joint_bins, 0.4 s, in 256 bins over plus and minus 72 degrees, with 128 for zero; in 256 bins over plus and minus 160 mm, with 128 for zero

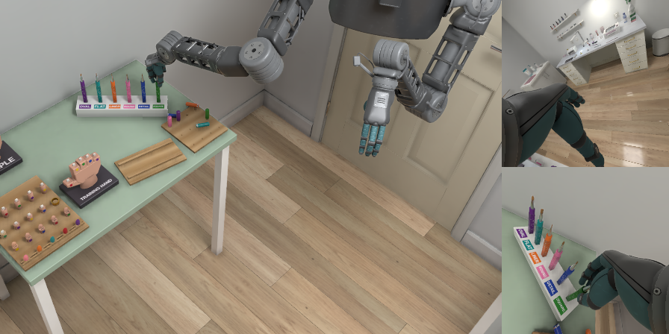R joints 71 7 118 104 -77 -42 24, 143 -685 891, 8 6 -99, -73 -67 -10, 15, tips 14 32 124, 24 62 125, 6 62 125, -10 41 66. L joints 25 -9 -37 120 -16 -115 29, 460 -3 1137, 0 0 -100, -100 0 0, 96, tips 15 12 123, 21 -106 124, 4 -106 125, -13 -107 122. Torso joints 466. Base. Camera 1638 -170 2301, -65 -7 -76, -19 98 7

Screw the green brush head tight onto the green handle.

105 121 121 138 195 102 39 40 128 128 128 128 128 128 128 128 128 128 128 128 128 128 128 128 128 128 128 255 128 128 128 128 128 128 128 128 128 128 128 128 128 128 128 128
